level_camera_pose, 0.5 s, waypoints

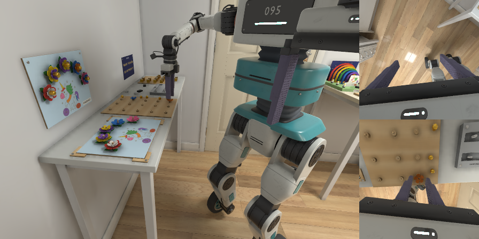R -45 304 891, 0 100 0, 30 0 95, 40. L 212 135 227, 0 100 0, -54 0 84, 128. Base. Camera 352, 1 45 89, 100 -2 0
R489576473500600500530500595040 L553534307500600500446500584128 B500500500

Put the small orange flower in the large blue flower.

R489580472500600500531500595040
